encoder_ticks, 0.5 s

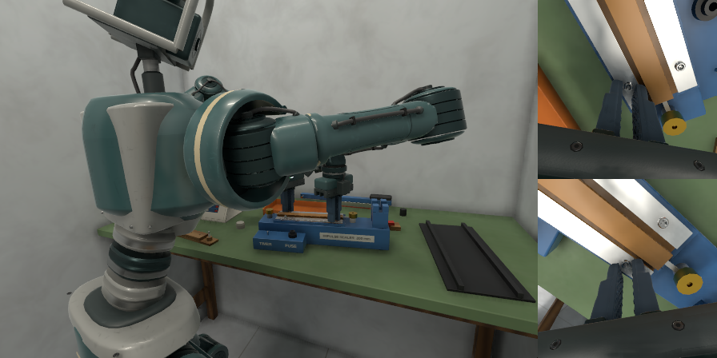R joints 99 40 -109 107 -87 76 -10, 436 -159 91, 0 0 -100, 97 -25 0, 12. L joints 117 3 -131 95 -59 54 147, 428 2 90, 0 1 -100, -97 25 0, 12. Torso joints 362. Base. Camera -244 -515 391, 73 64 -23, 65 -76 -6
3177,2507,813,3268,1060,2913,1933,12,3385,2080,561,3124,1376,2659,3717,12,362,0,0,2048

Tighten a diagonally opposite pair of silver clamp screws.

3173,2508,818,3277,1056,2914,2369,6,3338,2111,621,3114,1307,2713,3320,6,362,0,0,2048
